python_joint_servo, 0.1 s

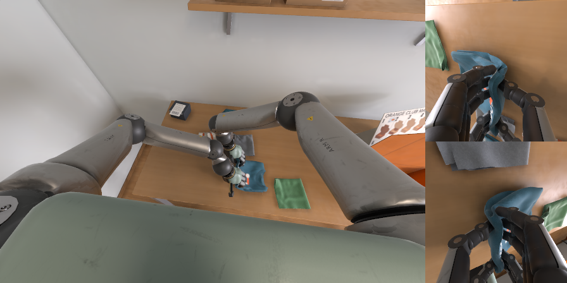R joints 82 -6 -129 71 -75 4 -101, 470 -87 898, -7 -39 -92, 3 -92 39, 5, tips 0 -9 143, 23 8 145, 0 14 147, -23 10 145. L joints 62 17 -105 103 -46 -31 70, 360 -90 896, 6 -39 -92, 2 92 -39, 5, tips 0 10 143, 23 -9 145, 0 -13 146, -23 -9 145. Torso joints 911. Base. Head 7 57. Camera 125 10 1624, 53 7 -84, 13 -99 0
right.servo_j([1.428, -0.107, -2.251, 1.237, -1.306, 0.066, -1.771])
right.gripper.move(0.005)
right.move_thumb(0.000, -0.009, 0.143)
right.move_index(0.023, 0.008, 0.145)
right.move_middle(0.000, 0.014, 0.147)
right.move_ring(-0.023, 0.010, 0.145)
left.servo_j([1.075, 0.296, -1.833, 1.797, -0.796, -0.534, 1.222])
left.gripper.move(0.005)
left.move_thumb(0.000, 0.010, 0.143)
left.move_index(0.023, -0.009, 0.145)
left.move_middle(0.000, -0.013, 0.146)
left.move_ring(-0.023, -0.009, 0.145)
torso.move(0.911)
base.move(0.000, 0.000, 0.000)
head.move(0.129, 0.999)

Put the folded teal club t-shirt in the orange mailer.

right.servo_j([1.461, -0.057, -2.224, 1.310, -1.299, 0.055, -1.752])
right.gripper.move(0.000)
right.move_thumb(0.000, -0.001, 0.139)
right.move_index(0.023, 0.005, 0.144)
right.move_middle(0.000, 0.007, 0.144)
right.move_ring(-0.023, 0.007, 0.144)
left.servo_j([1.097, 0.264, -1.813, 1.808, -0.872, -0.546, 1.291])
left.gripper.move(0.000)
left.move_thumb(0.000, 0.002, 0.140)
left.move_index(0.023, -0.007, 0.144)
left.move_middle(0.000, -0.006, 0.144)
left.move_ring(-0.023, -0.006, 0.144)
head.move(0.130, 0.998)
